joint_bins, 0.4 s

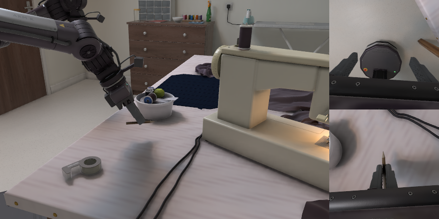R joints 9 59 -27 92 -38 -38 91, 525 -408 61, 48 -13 -87, -26 -97 0, 6. L joints 13 -7 -31 99 2 -114 31, 443 -5 167, 0 0 -100, 0 -100 0, 110. Torso joints 781. Camera 266 -1131 393, 39 84 -37, 91 -42 0

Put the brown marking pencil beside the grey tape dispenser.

64 178 131 166 176 146 149 9 128 128 128 127 128 128 128 255 128
